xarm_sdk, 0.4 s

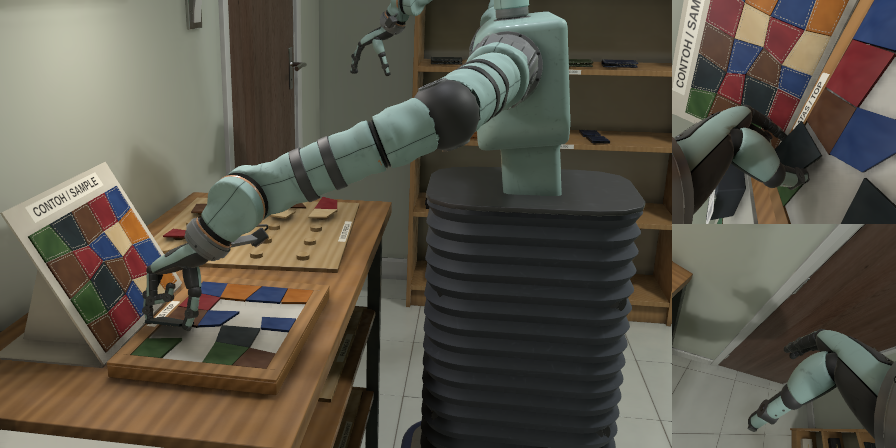R 360 -375 275, 0 0 -100, 91 -42 0, 81, tips 13 -10 103, 18 89 104, 3 90 105. L 494 637 44, 6 29 -96, -99 11 -3, 29, tips 13 -10 105, 13 -66 106, 5 -37 54. Base. Camera 88 1537 486, 18 -94 -30, -98 -18 0
right.set_servo_cartesian([360.5, -375.4, 274.8, 179.9, -0.1, 65.1])
right.set_gripper_position(850)
right.move_thumb(12.6, -10.4, 103.3)
right.move_index(17.8, 89.0, 104.3)
right.move_middle(3.4, 89.6, 105.3)
left.set_servo_cartesian([493.9, 636.9, 43.9, -178.0, 16.9, -95.5])
left.set_gripper_position(306)
left.move_thumb(12.7, -10.0, 104.6)
left.move_index(12.8, -66.2, 105.7)
left.move_middle(5.4, -37.0, 54.3)
base.move(0.0, 0.0, 0.0)

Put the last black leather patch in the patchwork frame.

right.set_servo_cartesian([360.4, -375.6, 274.8, 180.0, -0.2, 65.1])
left.set_servo_cartesian([488.8, 636.8, 38.9, -177.7, 13.9, -95.5])
left.set_gripper_position(150)
left.move_thumb(12.8, -17.0, 104.0)
left.move_index(13.5, -59.7, 104.4)
left.move_middle(5.3, -37.0, 54.9)
